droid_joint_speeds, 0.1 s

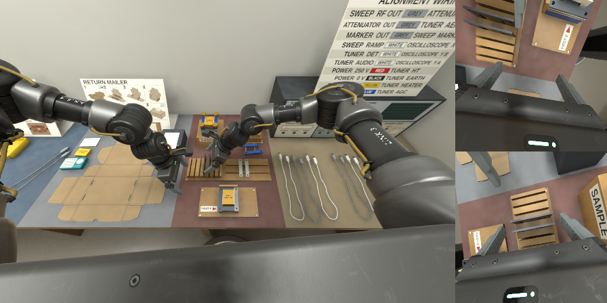R joints 82 14 -109 95 -35 -5 81, 499 52 94, 5 57 -82, 100 -8 0, 110. L joints 99 29 -121 126 -51 -8 86, 404 151 123, -2 -21 -98, -100 8 0, 110. Torso joints 783. Base. Head -4 54. Camera 123 -6 669, 58 -5 -81, -8 -100 0

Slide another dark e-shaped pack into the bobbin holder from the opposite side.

[-0.12, -0.02, -0.03, -0.10, 0.06, -0.02, -0.11, 0.00, 0.00, 0.00, 0.00, 0.01, 0.00, -0.01, 0.01, 0.00, 0.000, 0.000, 0.000, 0.00, 0.00, 0.00]
